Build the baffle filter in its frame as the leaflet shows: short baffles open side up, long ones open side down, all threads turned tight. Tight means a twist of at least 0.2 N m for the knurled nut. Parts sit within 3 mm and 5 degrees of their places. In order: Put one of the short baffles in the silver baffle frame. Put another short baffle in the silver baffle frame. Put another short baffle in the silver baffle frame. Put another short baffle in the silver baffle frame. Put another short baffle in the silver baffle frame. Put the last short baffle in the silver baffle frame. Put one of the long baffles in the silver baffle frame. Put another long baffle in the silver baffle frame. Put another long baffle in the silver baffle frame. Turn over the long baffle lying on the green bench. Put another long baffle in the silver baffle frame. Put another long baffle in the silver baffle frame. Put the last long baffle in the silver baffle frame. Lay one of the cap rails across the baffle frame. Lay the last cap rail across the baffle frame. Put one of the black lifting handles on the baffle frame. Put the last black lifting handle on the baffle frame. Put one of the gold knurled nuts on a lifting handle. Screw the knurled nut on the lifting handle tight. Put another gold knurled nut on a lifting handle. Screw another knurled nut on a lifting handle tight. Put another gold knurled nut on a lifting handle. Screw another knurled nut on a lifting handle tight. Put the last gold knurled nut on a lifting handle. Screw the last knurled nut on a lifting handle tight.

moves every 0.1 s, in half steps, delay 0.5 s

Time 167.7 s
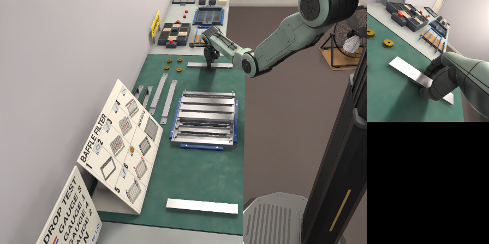C543 R525739625500600499514501599041t520526649i531586650m508586650r487548580e564672519

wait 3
Ri500499500m500498500
Rt500503501i500495500m500495500
hold
Rt500504500i500495500m500495500
Rt500505500i500495500m500501500
Rt500501500i500498500m500501500
Rt500508498i500497499m500496498r500500499
Rt501515496i499494498m499492497r500500497
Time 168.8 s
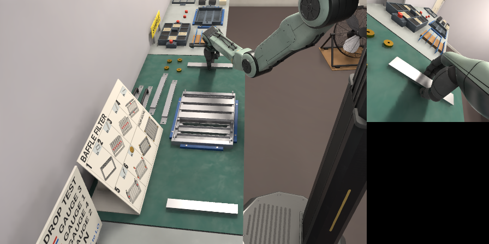C543 R525739626500600500514500599039t520527648i531585650m508584650r487548580e564672519

Rt501521495i499491498m499490497r500500496
Rt501519496i499491498r500500496
Rr500500497
Rr500500497
R500502500r500501497
R500492500
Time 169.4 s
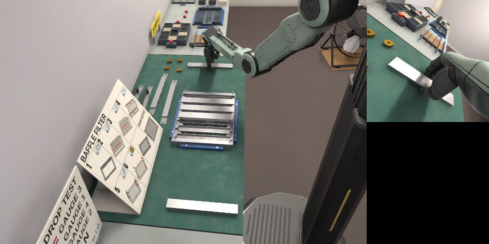C543 R525739625500600500514500599032t520530648i531581650m508581649r487548578e564672519

R501482498r500501497
R500468500
R500460500r500501497
R500464500
R500474500
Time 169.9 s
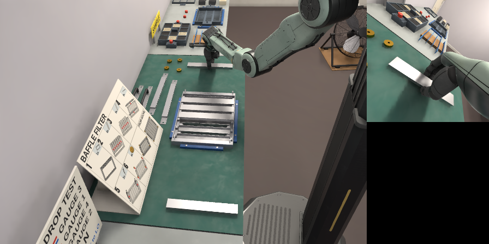C543 R525739626500600500514500599031t520530649i531580650m508580649r487549573e564672519

R500486500r500501499
hold
hold
hold
hold
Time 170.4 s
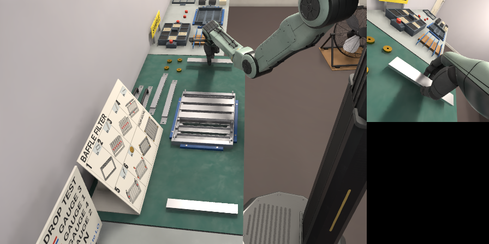C543 R525732625500600500514500599031t520530649i531580650m508580650r487550568e565673519

B496500500
B486500500
B472500500
R507494497 B461500500
R508492496502500501500 B454500499
R504496498 B454500499
B460500500
